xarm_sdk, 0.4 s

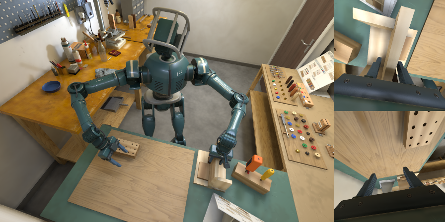R 489 -305 154, 24 55 -80, -92 39 0, 74. L 567 202 132, 0 0 -100, -42 -91 0, 44. Base. Camera 916 -174 978, -66 15 -74, 16 99 5
right.set_servo_cartesian([488.7, -304.5, 154.4, -179.6, 37.0, -112.4])
right.set_gripper_position(572)
left.set_servo_cartesian([567.1, 202.2, 132.1, 180.0, -0.3, -24.6])
left.set_gripper_position(339)
base.move(0.0, 0.0, 0.0)

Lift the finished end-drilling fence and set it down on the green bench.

right.set_servo_cartesian([488.6, -304.6, 154.8, -179.6, 37.0, -112.4])
left.set_servo_cartesian([566.3, 202.1, 195.5, 180.0, -0.3, -24.6])
